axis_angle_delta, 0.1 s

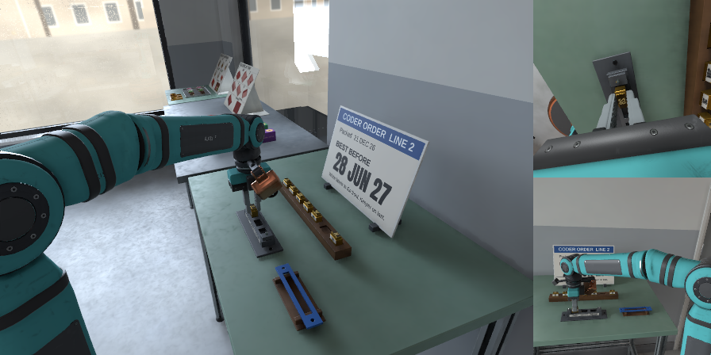R 401 449 49, 0 -1 -100, 99 12 0, 17. Camera 316 -306 524, 15 88 -45, 98 -21 -7

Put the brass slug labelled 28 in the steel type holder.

position: 0.0 0.0 -0.5; gripper: 0.0
